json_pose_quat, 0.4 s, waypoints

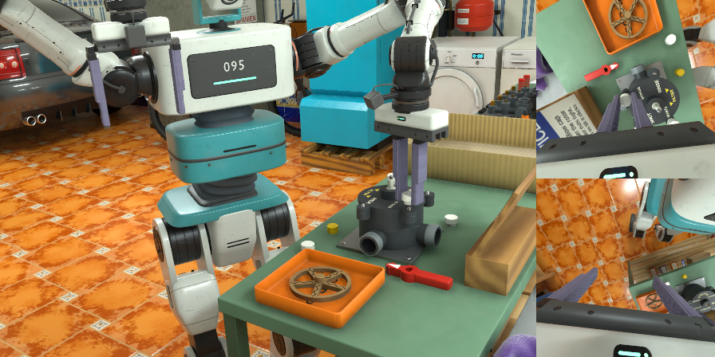R 290 -234 308, 0 0 -100, 0 100 0, 128. L 523 188 126, 1 -1 -100, -97 -26 0, 25. Camera 1325 -416 528, -87 35 -34, 40 91 -7
{"right": {"position": [0.290, -0.234, 0.308], "rotation": [0.000, 0.000, 1.000, 0.001], "gripper": 0.128}, "left": {"position": [0.523, 0.188, 0.126], "rotation": [0.000, 0.794, -0.608, 0.004], "gripper": 0.025}}

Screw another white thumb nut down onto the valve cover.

{"right": {"rotation": [0.000, 0.001, 1.000, 0.001]}, "left": {"position": [0.522, 0.188, 0.117], "rotation": [0.001, 0.793, -0.610, 0.004], "gripper": 0.000}}
